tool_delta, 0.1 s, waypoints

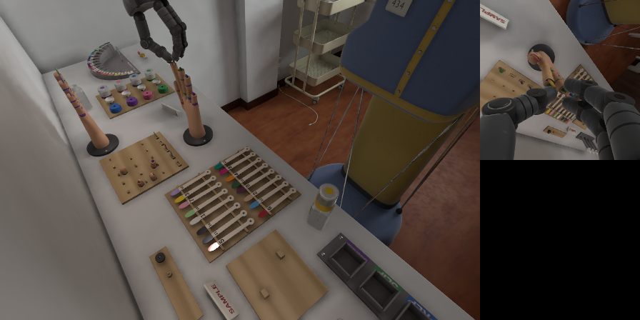R -201 305 664, 33 92 -23, 92 -36 -15, 8, tips 0 -16 175, 15 15 178, -15 14 178. Base. Camera 1365, -4 75 66, 100 5 0

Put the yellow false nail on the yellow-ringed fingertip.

R498505488502502495528t500482502i500514500m500514500
